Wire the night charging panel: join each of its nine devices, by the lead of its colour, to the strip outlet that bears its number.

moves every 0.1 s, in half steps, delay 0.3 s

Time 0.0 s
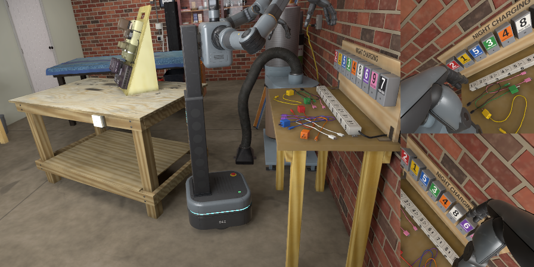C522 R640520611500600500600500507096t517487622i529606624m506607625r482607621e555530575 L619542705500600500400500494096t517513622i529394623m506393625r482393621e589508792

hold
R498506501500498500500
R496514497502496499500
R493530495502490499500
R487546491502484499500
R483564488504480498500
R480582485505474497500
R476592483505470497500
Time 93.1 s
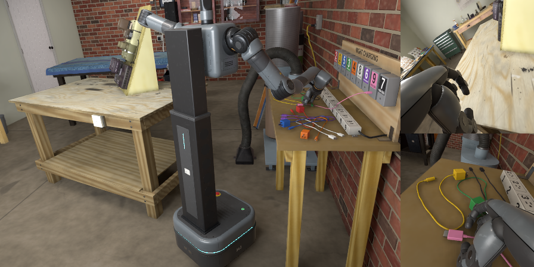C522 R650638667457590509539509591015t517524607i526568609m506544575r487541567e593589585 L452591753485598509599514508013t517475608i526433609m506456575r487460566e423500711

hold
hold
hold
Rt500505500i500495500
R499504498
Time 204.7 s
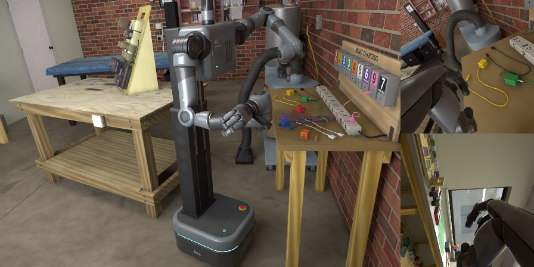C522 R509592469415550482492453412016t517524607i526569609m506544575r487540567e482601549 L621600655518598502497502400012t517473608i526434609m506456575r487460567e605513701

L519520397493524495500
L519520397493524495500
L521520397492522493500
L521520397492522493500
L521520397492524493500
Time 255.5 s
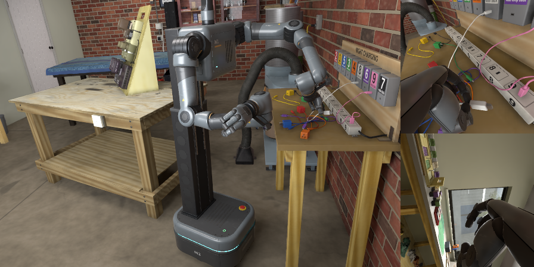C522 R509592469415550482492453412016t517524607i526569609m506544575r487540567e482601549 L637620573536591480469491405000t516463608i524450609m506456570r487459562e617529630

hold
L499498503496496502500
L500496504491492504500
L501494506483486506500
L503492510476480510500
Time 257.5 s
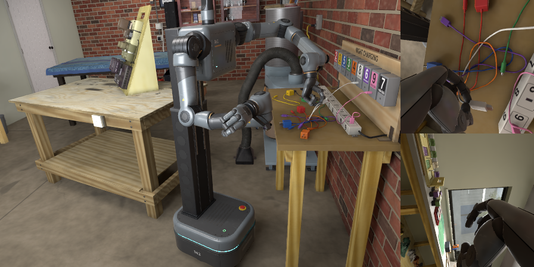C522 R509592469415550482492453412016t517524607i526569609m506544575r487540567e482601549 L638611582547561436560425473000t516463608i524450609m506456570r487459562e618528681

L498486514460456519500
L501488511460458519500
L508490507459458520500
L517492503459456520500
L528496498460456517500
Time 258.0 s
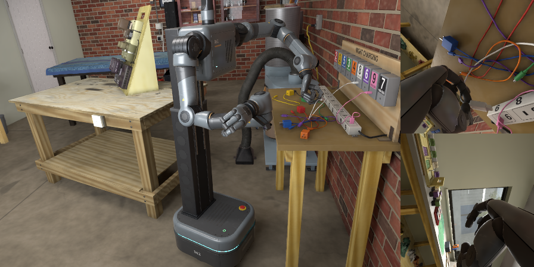C522 R509592469415550482492453412016t517524607i526569609m506544575r487540567e482601549 L638607586566546440573440533000t516463608i524450609m506456570r487459562e610528697

L538498491461458516500
L548500488460456517500
L556502486459456516500
L557504484459456516500
L554502483460458517500
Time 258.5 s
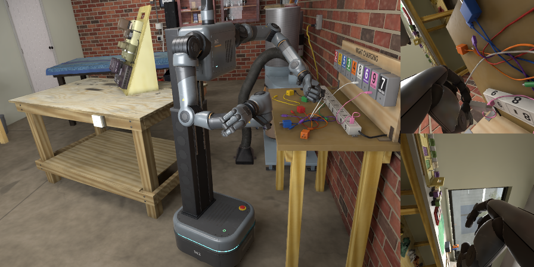C522 R509592469415550482492453412016t517524607i526569609m506544575r487540567e482601549 L646605586580540455557473578000t516463608i524450609m506456570r487459562e605539702

L552500484461462516500
L544502485467468514500
L536502487474474510500
L524500490481482507500
L515498495488488503500
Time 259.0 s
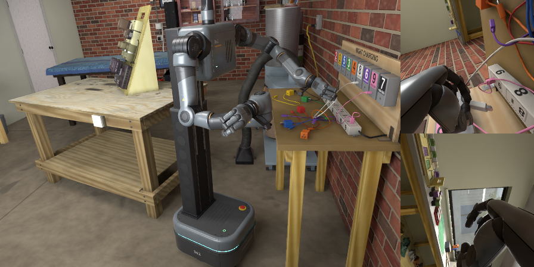C522 R509592469415550482492453412016t517524607i526569609m506544575r487540567e482601549 L661606584587540472527510596000t516463608i524450609m506456570r487459562e604554699

hold
hold
hold
hold
hold
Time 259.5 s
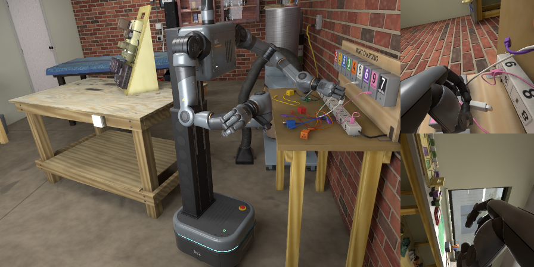C522 R509592469415550482492453412016t517524607i526569609m506544575r487540567e482601549 L667606582588542479510526596000t516463608i524450609m506456570r487459562e603561695

hold
L502496499496500502500
L506492499492500502500m500500501
L511486499487498504500
L514480498482498504500
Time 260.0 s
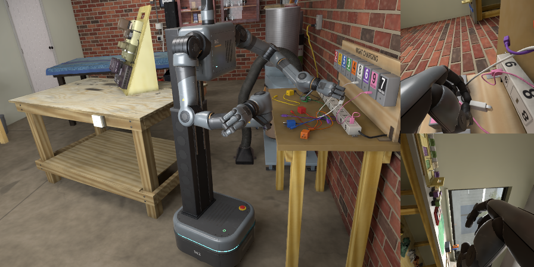C522 R509592469415550482492453412016t517524607i526569609m506544575r487540567e482601549 L667606582588542479510526596000t516463608i524450609m506456570r487459562e603561695

L516474497479498503500
L516474497478498504500
L516474497477498507500
L516474497477498507500
L516474497478498504500
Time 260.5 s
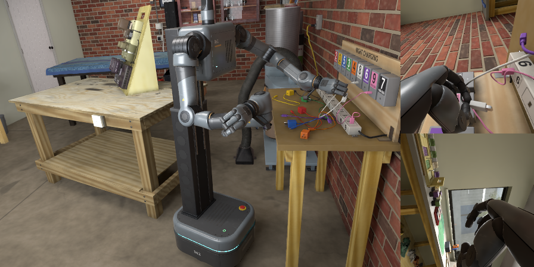C522 R509592469415550482492453412016t517524607i526569609m506544575r487540567e482601549 L670601581587541474508541591000t516463608i524450609m506456571r487459562e601563695

L516476497479498503500
L513482498486498502500
L506488499490500503500
hold
hold
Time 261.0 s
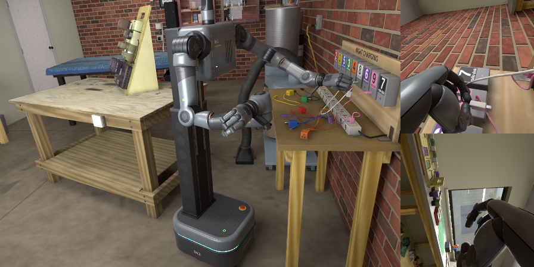C522 R509592469415550482492453412016t517524607i526569609m506544575r487540567e482601549 L674595580586540468504557582000t516463608i524450609m506456571r487459562e602564694

L500500500
hold
hold
hold
L500508500
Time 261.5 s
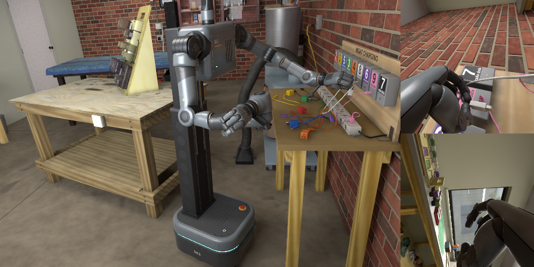C522 R509592469415550482492453412016t517524607i526569609m506544575r487540567e482601549 L675593580585539466503561579000t516463608i524450609m506456571r487459562e602563694

L500518500
L499530498
L499542498500498500500
L500550500
L497552499
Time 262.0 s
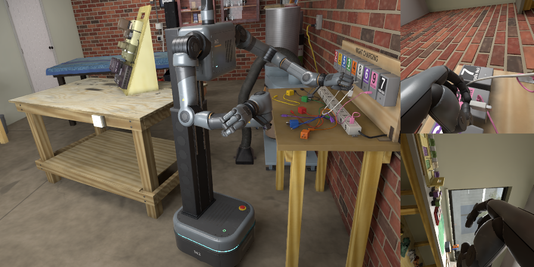C522 R509592469415550482492453412016t517524607i526569609m506544575r487540567e482601549 L675596580585539466503561579000t516463608i524450609m506456571r487459562e602564693

L497550499
L498550501t502495498i499505497
L500544500
L499538498t503494497i500506496m500500499
L499526498t503493497i500507495r500500499
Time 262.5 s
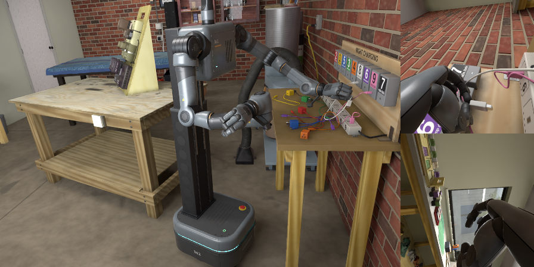C522 R509592469415550482492453412016t517524607i526569609m506544575r487540567e482601549 L675608580586539467503561579000t516463608i524450609m506456571r487459562e602568689

L500516500499500498500
Lt503492496i500508494m500500498
hold
Lt503491496i499509494r500500499
hold
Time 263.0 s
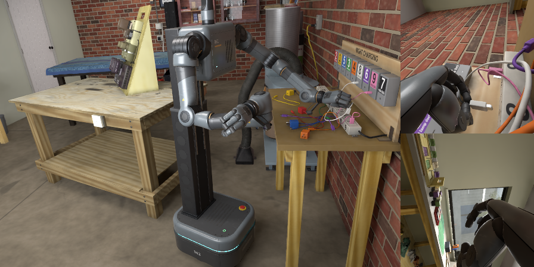C522 R509592469415550482492453412016t517524607i526569609m506544575r487540567e482601549 L675617579586539467503561579000t516463608i524450609m506456570r487459562e602571686

Lt503489495i499510493m500500499r500500498
L501504502
L502508504503500501500t503488494i499511492m500499498r500499499
L501510502t503491496i499509494
L501510502t503495498i500506496m500499500
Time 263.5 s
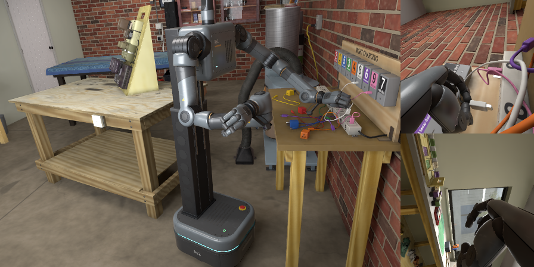C522 R509592469415550482492453412016t517524607i526569609m506544575r487540567e482601549 L675617579586538467503562579000t516463608i524450609m506456568r487459560e602571686

L498508501t503496498i500505497m500501502r500501502
L496506500
L491504500t502496498m500501503r500501503
L489502501
L490504503
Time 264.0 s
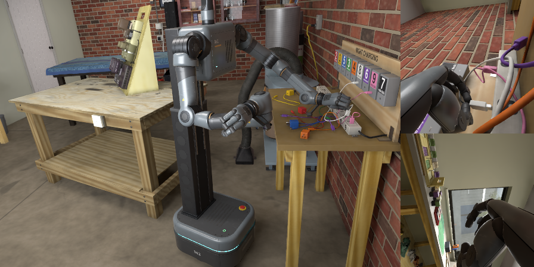C522 R509592469415550482492453412016t517524607i526569609m506544575r487540567e482601549 L675619580586539467503561579000t515463608i524450609m506456568r487459561e602571685

L492506502
Lt503494498i499506496
hold
Lt503493497i499507495m500500499r500500499
hold
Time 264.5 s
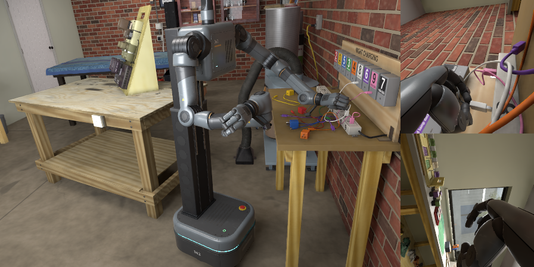C522 R509592469415550482492453412016t517524607i526569609m506544575r487540567e482601549 L673619580586539467503561579000t515463608i524450609m506456570r487459562e601572686

Lt504492496i500509494r500500498
L496508502
L496510502t504491495i499510493m500499499
L496512500
L496514502t504490495i499511492m500500498r500499499
L496514502501500502500
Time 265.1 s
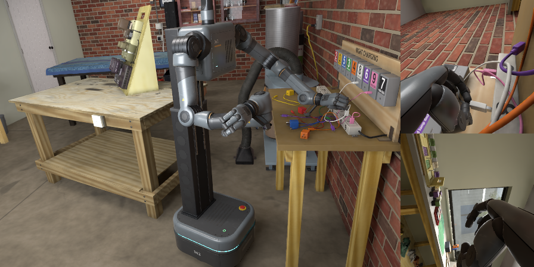C522 R509592469415550482492453412016t517524607i526569609m506544575r487540567e482601549 L673619580586538467503561579000t514462608i524450609m506456569r487459561e601572686

Lt505489494i499512491m500500498r500499499
hold
Lt505488493i499513490r500500499
hold
Lt506487493i499514489m500500499r500500498
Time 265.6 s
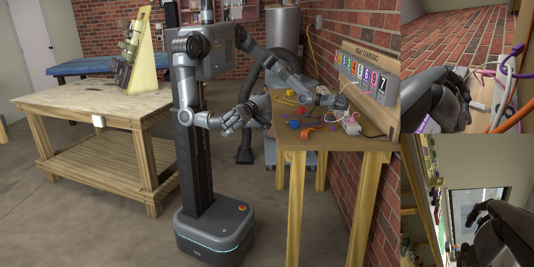C522 R509592469415550482492453412016t517524607i526569609m506544575r487540567e482601549 L672620580586538467503561579000t514462607i524450609m506456566r487458559e601572686

Li499515489
L500514504t506486492
L501518506i499516488
L499520507t506485491
L499520507i499517487m500500499
hold
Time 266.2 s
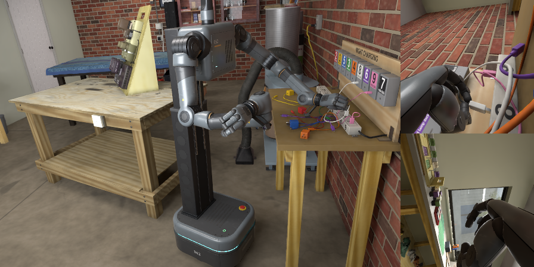C522 R509592469415550482492453412016t517524607i526569609m506544575r487540567e482601549 L672620580586538467503561579000t514461607i524450609m506456565r487458557e601572686

Lt507484490i499518485
hold
hold
L503520510
L503522512
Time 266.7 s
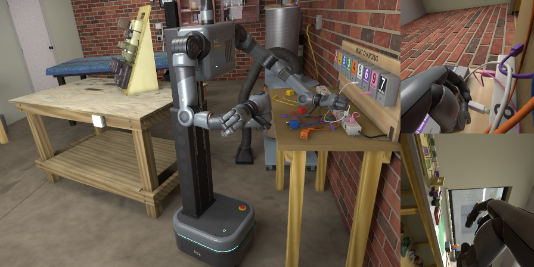C522 R508592469415550482492453412016t517524607i526569609m506544575r487540567e482601549 L672620580586538466503562579000t513460607i524449610m506456564r487458557e601572685

L503524512
L503526512m500499499r500499499
hold
hold
L503528512
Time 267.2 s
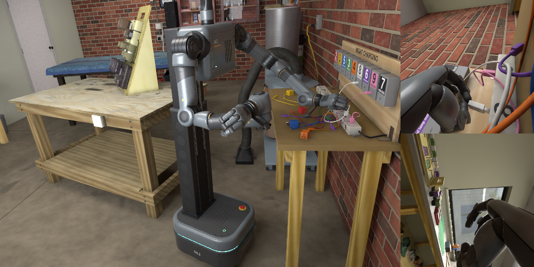C522 R508592469415550482491453412016t517524607i526569609m506544575r487540567e482601549 L672620580586538466503562578000t513459607i524449610m506456564r487458557e601572685

L504532513
L504534513
L504534513
hold
hold
L503534512
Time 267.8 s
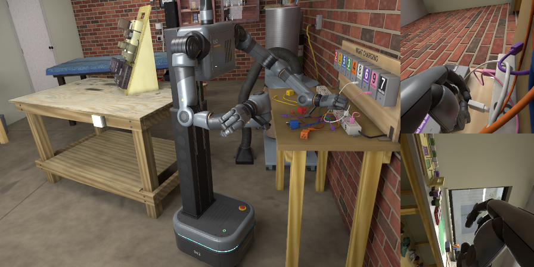C522 R508592469415550482491453412016t517524607i526569609m506544575r487540567e482601549 L673620580586537466503563578000t513459607i524448609m506455563r486457556e601572685

hold
L502534513
L502538513
L502540513
hold
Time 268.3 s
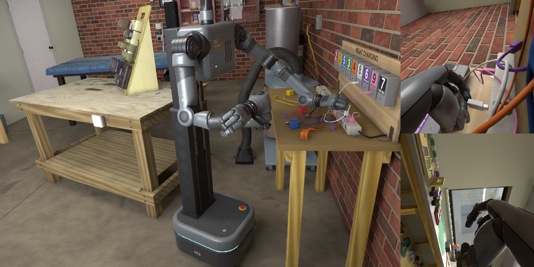C522 R508592469415550482491453412016t517524607i526569609m506544575r487540567e482601549 L673620581586537466503563578000t512458606i524447610m506455563r486457556e601572685

hold
hold
hold
L499536512t507488492i498521485
L499532512t507490494i498520487
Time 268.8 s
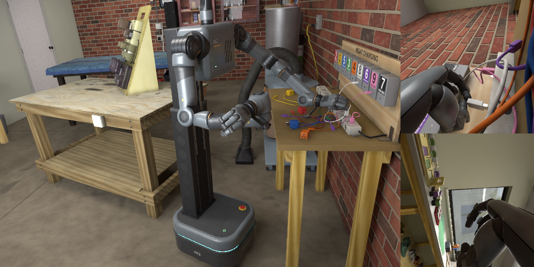C522 R508592469415550482491453412016t517524607i526569609m506544575r487540567e482601549 L673621581586537466503563578000t512457606i525446610m506455563r486457556e601572685

L500526509505500502500t507491495i499519488
L501520506t507492495i499518488
L501514506503500501500i499517489
L500508504
L500502504501500502500t506492496
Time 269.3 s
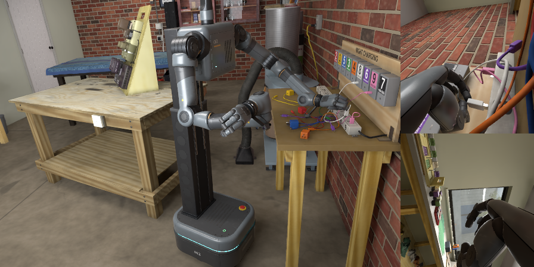C522 R508592469415550482492453412016t517524607i526569609m506544575r487540567e482601549 L673621581586538466503563578000t512458606i524446611m506455563r486457556e601572685

L501500502502502504500i499516490
L501498502502504508500t506492495i499515490
L501500502503504510500
L502500504
L502502504
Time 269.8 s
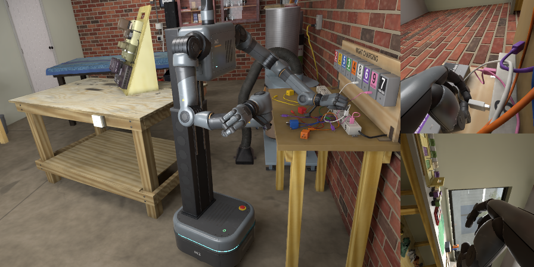C522 R509592469415550482492453412016t517524607i526569609m506544575r487540567e482601549 L673620581585540465502563578000t513460607i524448610m506455563r486457556e602571687

hold
hold
L498500501500500496500
L497498499502500490500
L496492497503500488500
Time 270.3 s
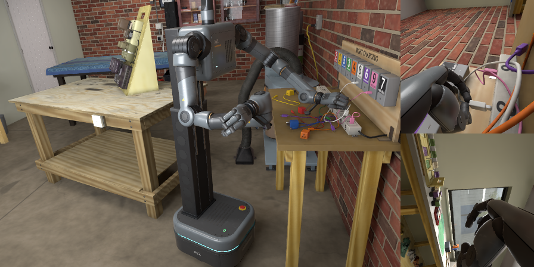C522 R509592469415550482492453412016t517524607i526569609m506544575r487540567e482601549 L673620581583543465501562578000t514461608i524450610m506455563r486457556e602570687

L495486498502500486500t504493497i499509494m500500501
L495478498500500487500t504496498i500506496m500501502r500501502
L496472497m500501504r500501503
L499468498t504496498m500501504r500501504
L500466500
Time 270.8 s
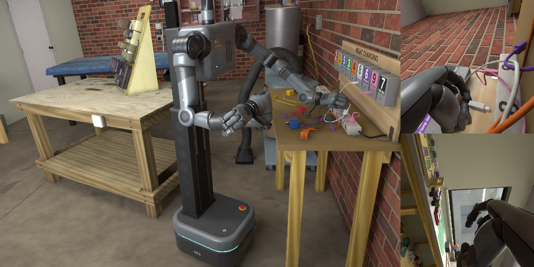C522 R509592469415550482492453412016t517524607i526569609m506544575r487540567e482601549 L673618581586536465506561579000t514461607i524450610m506455563r486457556e602570687

L500466500
L500466500m500500502r500501502
L500468500
L500466500
L500466500
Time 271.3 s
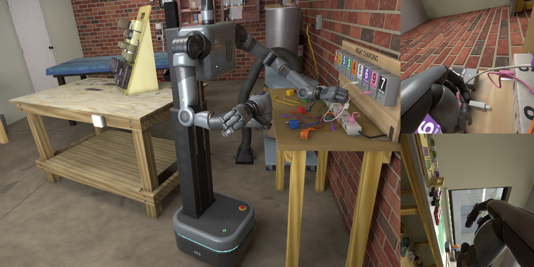C522 R509592469415550482492453412016t517524607i526569609m506544575r487540567e482601549 L672609580588534465508561579000t514462608i524450610m506456568r487458561e602568690

L500468500
L501472502
L500480500
L500490500
hold
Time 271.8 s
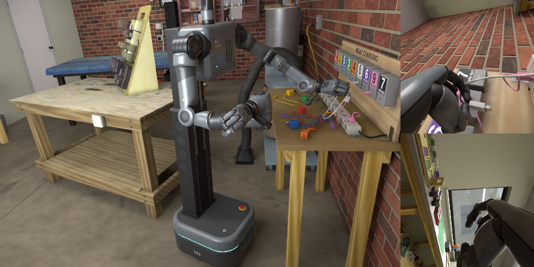C522 R509592469415550482492453412016t517524607i526569609m506544575r487540567e482601549 L672600581587534465508561579000t514462608i524450610m506456570r487459562e602565693

hold
hold
hold
hold
hold
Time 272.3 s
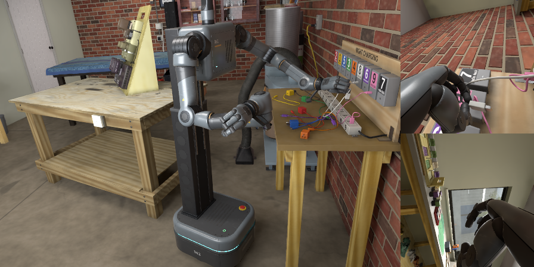C522 R509592469415550482492453412016t517524607i526569609m506544575r487540567e482601549 L672598581587534465508561579000t514462608i524450610m506456570r487459562e602564694

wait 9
L500506500
L502512499
L505524497499500503500
L507534497500498504500
L507542497500498504500
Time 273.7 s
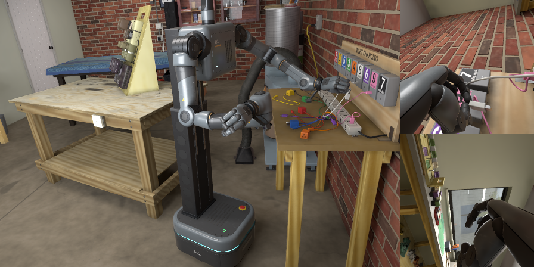C522 R509592469415550482492453412016t517524607i526569609m506544575r487540567e482601549 L672598581587534465508561579000t514462608i524450610m506456570r487459562e602565694

L505544497498498505500
L505542497498498505500
L506540499500500504500
L504536500
L502530499501500502500
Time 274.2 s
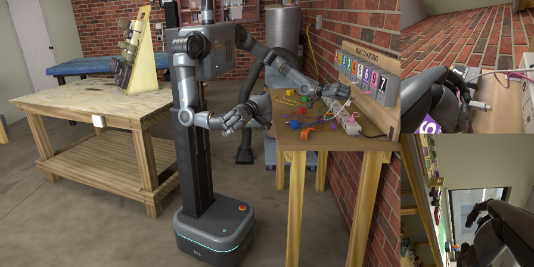C522 R509592469415550482492453412016t517524607i526569609m506544575r487540567e482601549 L674609580587537466504562578000t514462608i524450610m506456570r487459562e602569689

L500520500
L500512500
hold
hold
hold
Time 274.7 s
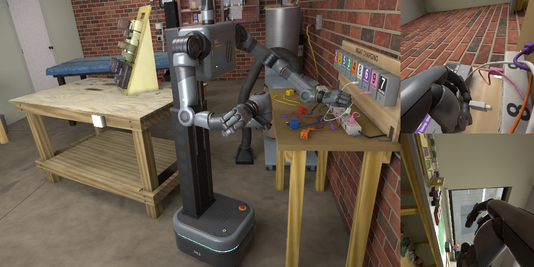C522 R509592469415550482492453412016t517524607i526569609m506544575r487540567e482601549 L675616580586538466503562579000t514462608i524450610m506456570r487459562e602570686

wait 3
L500504500498498501500
L503508501
L501512502
L500510500501500502500
L497506499
